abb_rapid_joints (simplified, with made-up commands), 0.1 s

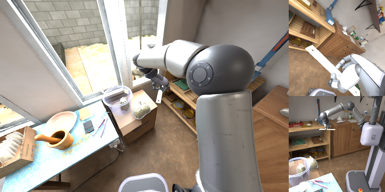R joints 144 0 22 79 -41 -95 138, 495 -143 929, -1 -2 -100, -35 -94 2, 9, tips 14 24 91, 15 54 92, 5 38 52, -8 36 47. Torso joints 608. Base. Head -7 46. Camera 131 -11 1282, 69 -8 -72, -12 -99 0
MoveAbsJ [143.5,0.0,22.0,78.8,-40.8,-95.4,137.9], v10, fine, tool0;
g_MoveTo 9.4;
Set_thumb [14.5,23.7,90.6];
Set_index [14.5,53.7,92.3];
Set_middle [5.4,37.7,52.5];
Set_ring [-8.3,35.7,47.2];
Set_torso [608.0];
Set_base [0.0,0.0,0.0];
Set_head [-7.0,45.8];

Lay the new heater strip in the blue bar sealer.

MoveAbsJ [143.3,0.0,22.0,78.4,-40.8,-95.5,137.7], v30, fine, tool0;
g_MoveTo 0.0;
Set_thumb [14.9,30.5,87.8];
Set_index [15.3,47.4,89.8];
Set_middle [5.4,37.8,52.4];
Set_base [8.8,-3.1,-0.8];
Set_head [-7.1,45.8];
